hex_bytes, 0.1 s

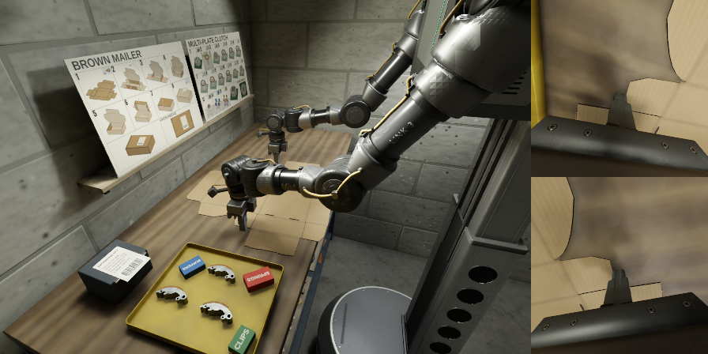R 36 591 1074, 0 100 0, 29 0 96, 0. L -87 591 669, 0 100 0, 29 0 96, 0. Base. Camera 604, -1 52 85, 100 3 0

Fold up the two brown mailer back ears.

800800800800800800FF07F781C79D7FA83B7FBFFF800800800
